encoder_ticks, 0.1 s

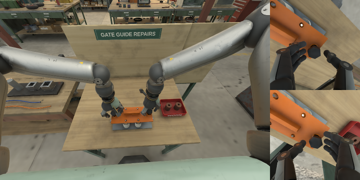R joints 115 22 -128 123 -54 6 -123, 417 -109 968, 0 0 -100, 61 -79 0, 51, tips 0 -35 145, 23 33 147, 0 33 146, -23 33 146. L joints 104 28 -113 122 -70 1 123, 415 112 968, 0 1 -100, -51 86 1, 50, tips 0 34 144, 23 -33 147, 0 -33 147, -23 -33 147. Torso joints 799. Base. Camera 132 -4 1521, 64 -4 -77, -6 -100 0
3360,2297,593,3445,1428,2113,648,51,0,-35,145,23,33,147,0,33,146,-23,33,146,3226,2365,762,3438,1248,2062,3443,50,0,34,144,23,-33,147,0,-33,147,-23,-33,147,799,0,0,2048

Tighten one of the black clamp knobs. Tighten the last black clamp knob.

3358,2296,593,3445,1427,2112,575,51,0,-35,145,23,32,147,0,33,146,-23,33,146,3219,2366,769,3437,1242,2060,3516,51,0,35,144,23,-32,146,0,-34,147,-23,-33,147,799,0,0,2048
